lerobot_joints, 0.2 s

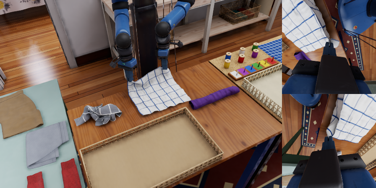R joints 19 -20 110 2 -84 -140, 311 -289 94, 12 0 -99, 85 52 10, 2. L joints -53 1 90 -5 -88 -73, 310 -75 94, 12 0 -99, -80 60 -9, 2. Torso joints 836. Base. Camera 1200 -554 872, -67 24 -70, 40 91 -7
{"right_j1.pos": 18.6, "right_j2.pos": -19.9, "right_j3.pos": 110.0, "right_j4.pos": 1.9, "right_j5.pos": -84.1, "right_j6.pos": -140.0, "right_grip.pos": 2, "left_j1.pos": -53.3, "left_j2.pos": 1.2, "left_j3.pos": 90.4, "left_j4.pos": -4.9, "left_j5.pos": -88.0, "left_j6.pos": -73.3, "left_grip.pos": 2, "t1.pos": 835.6, "forward.pos": 0.0, "left.pos": 0.0, "turn_left.pos": 0.0}

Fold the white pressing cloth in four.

{"right_j1.pos": 19.8, "right_j2.pos": -21.5, "right_j3.pos": 109.3, "right_j4.pos": 1.7, "right_j5.pos": -83.2, "right_j6.pos": -141.2, "right_grip.pos": 0, "left_j1.pos": -54.8, "left_j2.pos": 0.1, "left_j3.pos": 90.0, "left_j4.pos": -3.7, "left_j5.pos": -87.1, "left_j6.pos": -71.7, "left_grip.pos": 0, "t1.pos": 835.6, "forward.pos": 0.0, "left.pos": 0.0, "turn_left.pos": 0.0}
